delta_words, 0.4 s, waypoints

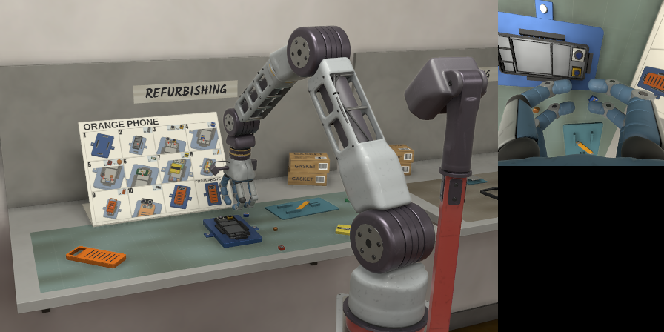R -26 613 1635, -4 100 7, -50 -8 86, 21, tips 18 -19 130, 18 18 131, -18 17 131, -18 -17 131. Base. Camera 661, 0 29 96, 100 -1 0

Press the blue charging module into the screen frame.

R right 14 up 12 away 30 tipaway 4 ccw 27 tipright 1 open 1t500500500i500501500m500501500r500499500 B500500500
